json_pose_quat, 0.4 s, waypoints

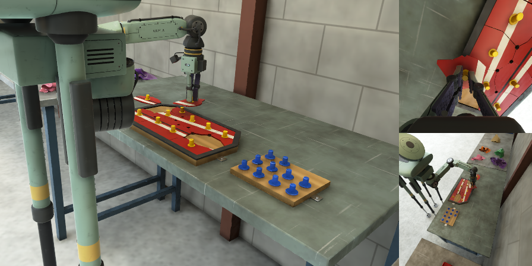R 681 230 88, 0 0 -100, -90 -43 0, 11. Base. Camera -132 -711 446, 63 68 -37, 75 -66 6
{"arm": {"position": [0.681, 0.230, 0.088], "rotation": [0.000, 0.845, -0.535, 0.001], "gripper": 0.011}, "base": [0.000, 0.000, 0.000]}

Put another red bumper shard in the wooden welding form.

{"arm": {"position": [0.632, 0.311, 0.081], "rotation": [-0.002, 0.808, -0.589, -0.001], "gripper": 0.000}}
